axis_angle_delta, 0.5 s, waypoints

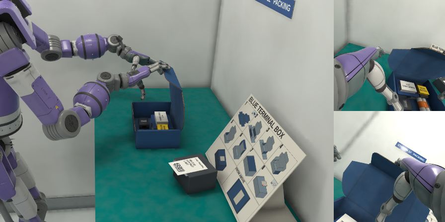R 566 27 1044, 80 4 -59, 59 3 80, 96, tips 15 -35 107, 21 125 111, 4 129 110, -12 129 106. L 580 220 1012, 6 -82 -57, -100 -7 0, 96, tips 15 35 107, 22 -129 108, 4 -129 109, -12 -129 106. Base. Camera 97 -1344 1646, 32 84 -45, 94 -33 6

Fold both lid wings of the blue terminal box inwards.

right position: -0.1 -0.1 -2.3; rotation: 0.11 -0.99 -0.13 2.3; thumb: 0.0 0.0 0.0; index: -0.1 -0.2 0.1; middle: 0.0 0.0 0.0; ring: -0.1 -0.1 0.1
left position: 0.1 0.0 0.0; thumb: -0.1 0.0 0.0; index: 0.0 0.0 0.0; ring: 0.0 0.0 0.0
base: 0.0 0.0 0.0
